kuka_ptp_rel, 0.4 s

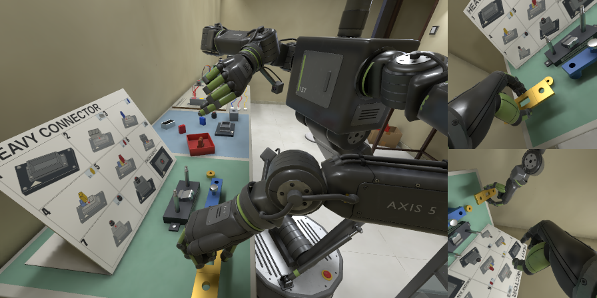R joints 99 12 -88 116 36 -76 22, 467 101 278, 78 -15 -61, 25 96 9, 24, tips 15 20 124, 15 74 126, 6 43 74, -10 40 66, -21 39 60. L joints 66 71 -74 105 71 -47 14, 507 317 77, 4 1 -100, -92 40 -3, 34, tips 16 -22 124, 23 -71 125, 7 -70 125, -10 -43 56, -22 -42 51. Torso joints 387. Base. Camera 552 530 427, -26 -82 -51, -96 28 2

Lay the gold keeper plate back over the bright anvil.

R: PTP_REL {A1 -0.69, A2 -2.07, A3 0.74, A4 -0.04, A5 5.83, A6 -7.38, A7 4.05}
R: GRIP(24.0)
L: GRIP(18.8)
